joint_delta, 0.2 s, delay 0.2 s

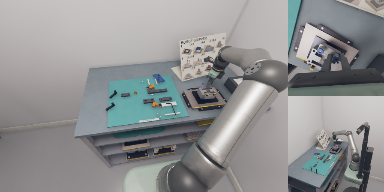R joints 57 48 34 73 -27 66 -55, 537 -386 97, 0 0 -100, 54 -84 0, 26. Torso joints 531. Base. Head -9 49. Camera 10 138 660, 65 -10 -75, -15 -99 0

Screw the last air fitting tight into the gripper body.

R511505520500484505399494 B500500500 E499500
